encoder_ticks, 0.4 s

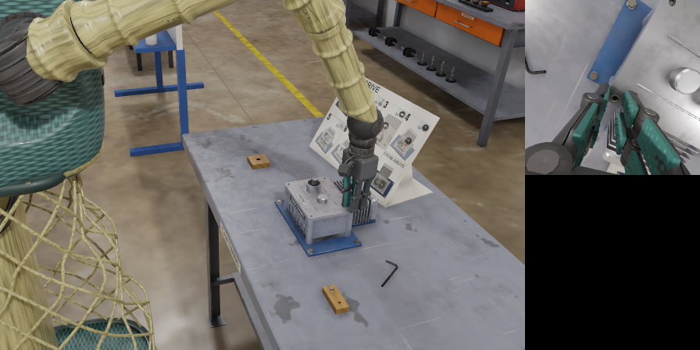R joints 118 14 13 91 -36 -33 8, 803 -242 977, 0 -1 -100, -29 96 -1, 19. Torso joints 844. Base. Camera 260 -1306 1757, 22 83 -52, 97 -25 3
3388,2206,2197,3081,1641,1677,2139,19,844,0,0,2048

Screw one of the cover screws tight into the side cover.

3363,2285,2299,3093,1454,1615,1681,19,845,0,0,2048
